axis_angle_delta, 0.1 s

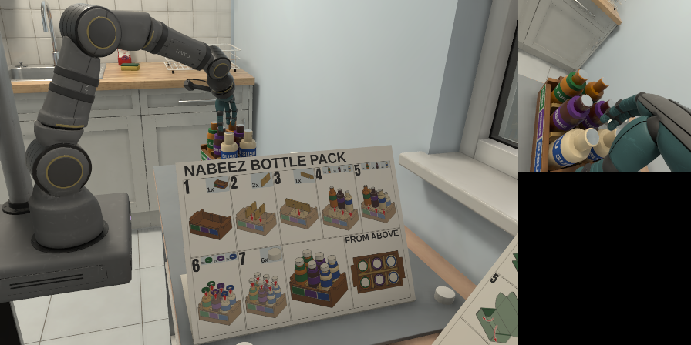R 452 288 200, -1 1 -100, 54 84 1, 60, tips 12 3 105, 18 75 106, 3 75 105. Base. Camera 219 -835 540, 26 88 -39, 96 -28 2

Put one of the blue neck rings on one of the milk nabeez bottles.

position: 0.3 -7.8 -3.8; rotation: -0.27 0.19 0.94 1.3; gripper: 6.0; thumb: 0.0 0.0 0.0; index: 0.0 0.0 0.0; middle: 0.0 0.0 0.0
base: 0.0 0.0 0.0
